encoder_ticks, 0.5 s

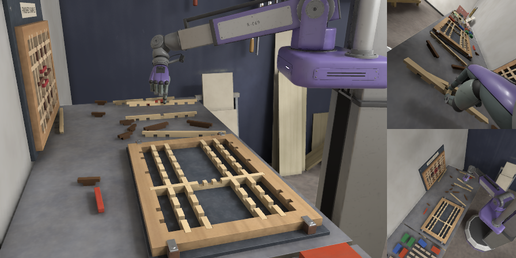R joints 19 77 118 34 -93 -117, 576 -83 861, 0 0 -100, -8 100 0, 0, tips 15 38 122, 16 61 122, 7 33 77, -8 29 69, -17 31 61. Torso joints 700. Base. Camera 399 1187 1202, 5 -94 -34, -100 -5 0
2268,2919,118,2431,991,713,0,15,38,122,16,61,122,7,33,77,-8,29,69,-17,31,61,700,0,0,2048

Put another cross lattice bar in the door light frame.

2145,2925,73,2460,1035,786,0,15,43,119,16,56,121,7,33,76,-8,29,67,-17,31,61,700,0,0,2048
